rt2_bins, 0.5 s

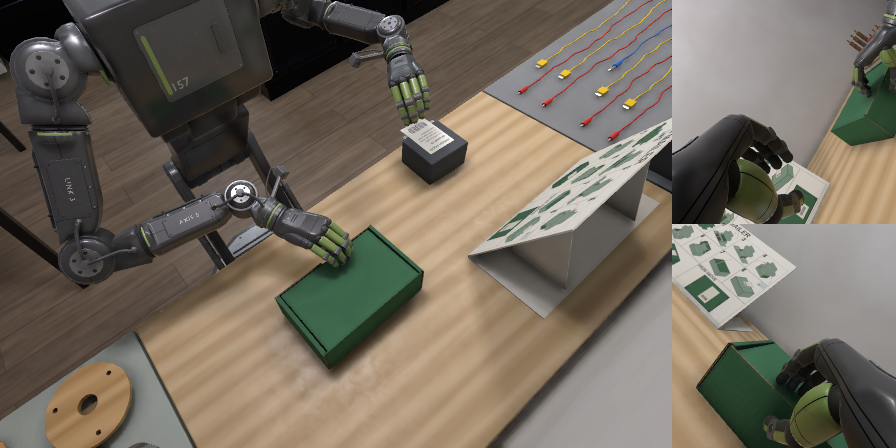R 409 46 76, 49 26 -83, 74 39 55, 36, tips 15 21 125, 21 72 125, 4 73 126, -12 73 122, -27 75 109. L 295 344 185, 66 -18 -73, -53 57 -63, 32, tips 15 -23 124, 21 -70 126, 4 -70 125, -13 -71 122, -27 -72 109. Base. Camera 819 -171 807, -52 28 -81, 60 80 -10

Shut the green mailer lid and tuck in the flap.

0 128 128 128 128 128 128 159 128 128 128 128 128 128 128 128 128 128 128 128 128 128 128 67 179 112 89 108 177 170 128 128 128 128 128 128 128 128 128 128 128 128 128 128 128 128 128 128
